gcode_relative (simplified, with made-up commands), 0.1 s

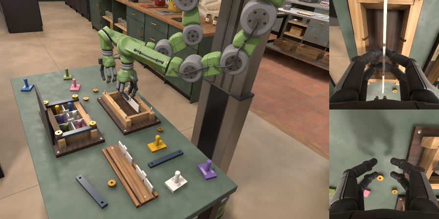R 375 -452 75, 0 0 -100, -5 100 0, 29, tips 19 -22 146, 18 22 146, -18 23 146, -18 -23 147. L 383 -204 97, 0 0 -100, 100 0 0, 0, tips 19 7 146, 18 -8 146, -18 -8 146, -18 7 146. Base. Camera 839 705 697, -51 -66 -55, -82 56 9

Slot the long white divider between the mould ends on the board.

T1 G91 G1 X0.0 Y0.0 Z0.0 A0.0 B0.0 C0.0 S28.7
T2 G91 G1 X-0.2 Y0.9 Z-3.7
